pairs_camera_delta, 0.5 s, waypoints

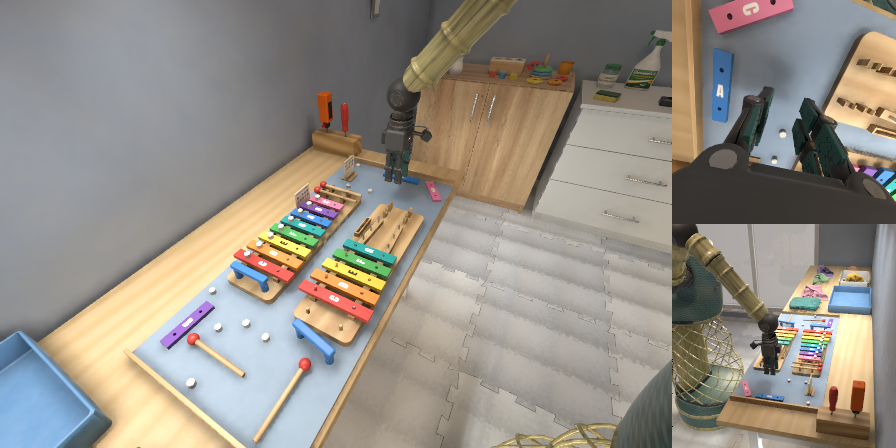R 184 -154 931, 5 77 63, -51 56 -65, 36. Base. Camera 581, -5 -77 -64

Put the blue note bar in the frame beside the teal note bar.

position x=+35 y=-40 z=+96 rotation rx=+0.4 ry=+0.1 rz=+0.0 | base forward=+0 left=+0 turn_left=+0.0
